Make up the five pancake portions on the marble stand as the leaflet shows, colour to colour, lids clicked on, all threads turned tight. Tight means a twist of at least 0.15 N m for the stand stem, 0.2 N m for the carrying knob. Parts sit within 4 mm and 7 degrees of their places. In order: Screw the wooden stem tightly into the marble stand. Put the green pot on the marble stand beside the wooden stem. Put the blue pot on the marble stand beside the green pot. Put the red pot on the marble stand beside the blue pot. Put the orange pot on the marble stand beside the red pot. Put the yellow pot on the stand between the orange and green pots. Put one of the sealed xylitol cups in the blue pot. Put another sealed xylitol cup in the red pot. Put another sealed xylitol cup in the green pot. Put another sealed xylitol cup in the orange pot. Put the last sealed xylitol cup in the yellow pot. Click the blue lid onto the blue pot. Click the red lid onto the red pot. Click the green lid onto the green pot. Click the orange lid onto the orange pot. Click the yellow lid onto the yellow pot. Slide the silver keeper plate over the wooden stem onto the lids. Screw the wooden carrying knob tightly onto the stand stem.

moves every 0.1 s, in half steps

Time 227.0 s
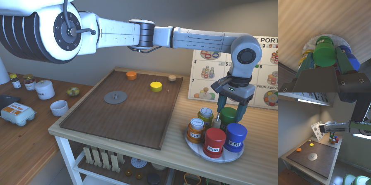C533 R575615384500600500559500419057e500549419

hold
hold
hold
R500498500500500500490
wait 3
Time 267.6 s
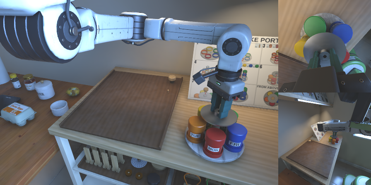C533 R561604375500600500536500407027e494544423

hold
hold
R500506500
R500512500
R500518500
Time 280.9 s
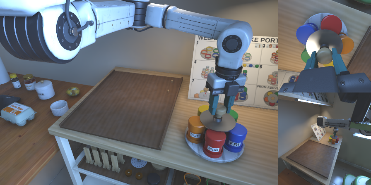C533 R561602375500600500401500488038e496532424

R501500498500612500500
R501500498500612500500e502486501
R500500500500612500500
R500500500500614500500e503490499
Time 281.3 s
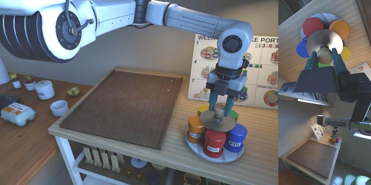C533 R561603375500600500424500565038e497529424

R500500500500614500500
R498500499500612500500e503488499
R498500499500612500500
R498500499500606500500
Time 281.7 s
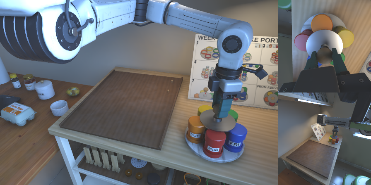C533 R561603375500600500506500600038e497527424

R498500499500568500500
hold
R500500500500504500500
hold
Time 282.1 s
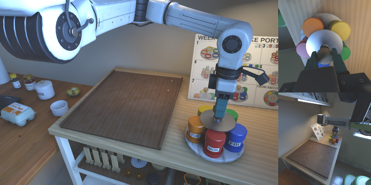C533 R561603375500600500536500593038e497528424

hold
R500500500500500500510
hold
hold
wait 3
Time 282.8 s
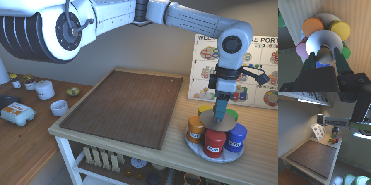C533 R561603375500600500536500593048e497528424

R498500499500492500500e504494498
R498500499500456500500e500498500
R500498500500416500500
R500498500500396500500e496506502
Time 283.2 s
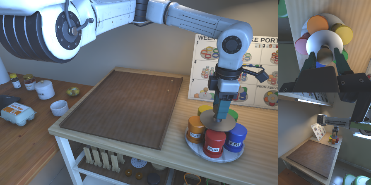C533 R561603375500600500505500600048e497528424

R500498500500394500500
R500500500500392500500e500502500
R500500500500392500500
R500500500500392500500
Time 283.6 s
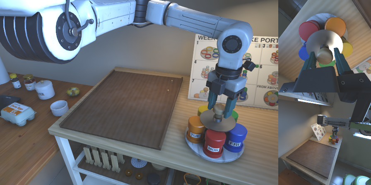C533 R561603375500600500433500574048e497529424

R499500502500392500500e498512499
R499498502500392500500
R498500499500392500500e497508501
R498500499500392500500
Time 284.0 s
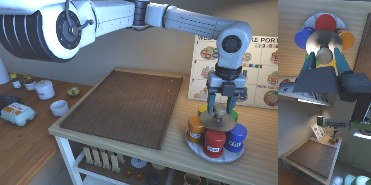C533 R561603375500600500400500504048e496531425

R500498500502394501500e500506500
R500498500500394500500
R499500497500392500500e497508501
R499500497500392500500
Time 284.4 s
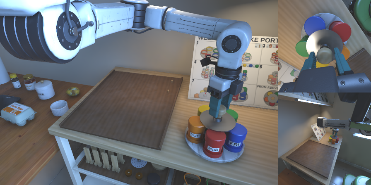C533 R561603375500600500427500432048e495533425

R499500497500392500500
R498500499500392500500e498512499
R500500500500392500500
R501500498500392500500
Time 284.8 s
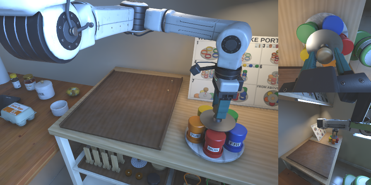C533 R561603375500600500487500401048e495536424

R500500500500392500500e499514497
R500498500500392500500
R501498498500392500500e499514497
R501500498500392500500
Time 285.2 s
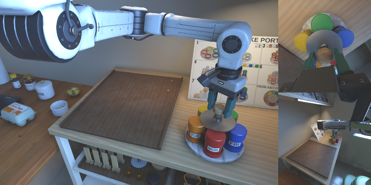C533 R561603375500600500569500428048e495540424

R500500500500394500500e499516497
R500500500500394500500
R500498500500392500500e498518496
R501498498500392500500
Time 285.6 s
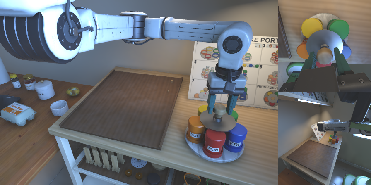C533 R561603375500600500599500488048e494544423

R500500500500392500500e498518496
R500502500500392500500
R500500500500400500500
R500498500500436500500
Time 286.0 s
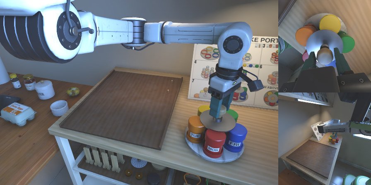C533 R561603375500600500573500568048e494549422

hold
R500500500501496498500
hold
hold
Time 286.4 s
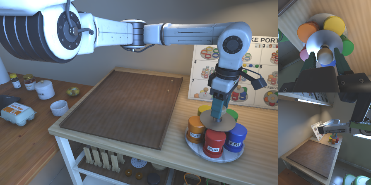C533 R561603375500600500565500576048e493550422

R500498500500500500460
R500498500500500500460
R500498500500500500460
hold
R500500500500500500460
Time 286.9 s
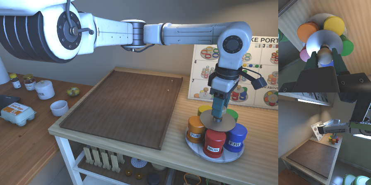C533 R561603375500600500565500576038e493550422

hold
R500500500500508500500
R500500500500544500500e502484504
R499500497500584500500
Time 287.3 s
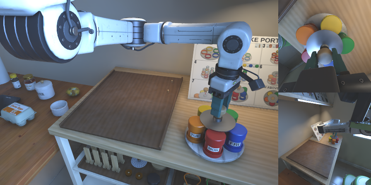C533 R561603375500600500580500560038e493549422

R499500497500604500500e503474507
R498500499500608500500
R498500499500608500500
R498500499500608500500e502480504
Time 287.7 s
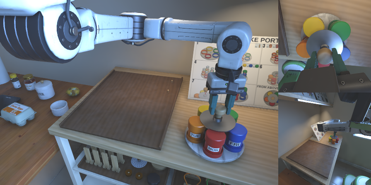C533 R561603375500600500599500486038e494544423

R498500499500608500500
R498500499500608500500e505474503
R498500499500608500500
R498500499500608500500
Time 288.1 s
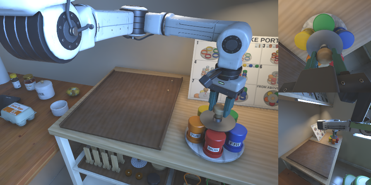C533 R561603375500600500559500420038e495539424

R498500499500608500500e501484503
R498500499500608500500
R498500499500608500500
R500500500500608500500e504484500
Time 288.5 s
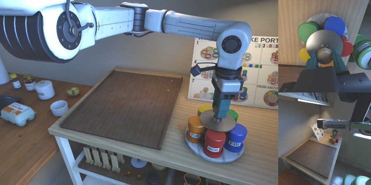C533 R561603375500600500485500401038e495537424

R500500500500608500500
R500500500500608500500e505486499
R500500500500608500500
R500500500500608500500e502486501
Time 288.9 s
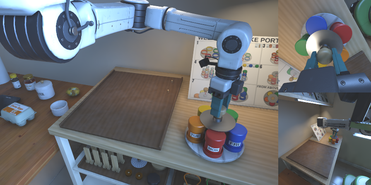C533 R561603375500600500425500434038e496533424

R500500500500608500500
R500500500500608500500e502486501
R500500500500608500500
R500500500500608500500
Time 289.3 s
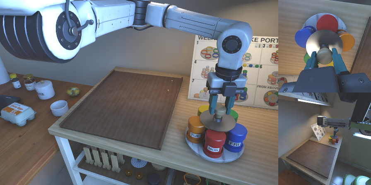C533 R561603375500600500401500517038e496531424

R500500500500608500500e503490499
R500500500500608500500
R500500500500608500500e503490499
R500500500500608500500
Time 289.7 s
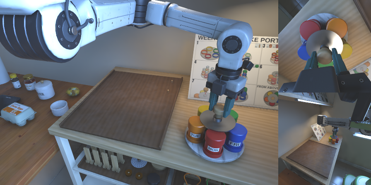C533 R561603375500600500443500582038e497529424

R500500500500608500500e503492499
R500500500500608500500
R501500498500608500500e503492499
R501500498500600500500
